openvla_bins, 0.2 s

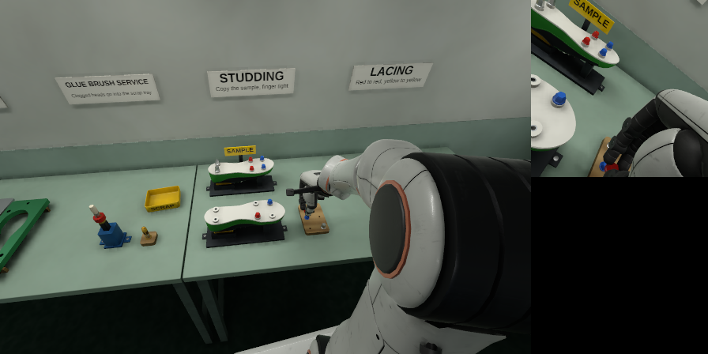R 143 105 834, 1 75 67, -8 -66 74, 5, tips 22 52 176, 34 77 178, 9 78 179, -14 58 85, -31 57 78. Base. Camera 761, 0 -75 -67

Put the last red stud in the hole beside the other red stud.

122 121 123 128 107 107 0 128 128 128 128 128 128 128 128 128 128 128 128 128 128 128 128 128 128
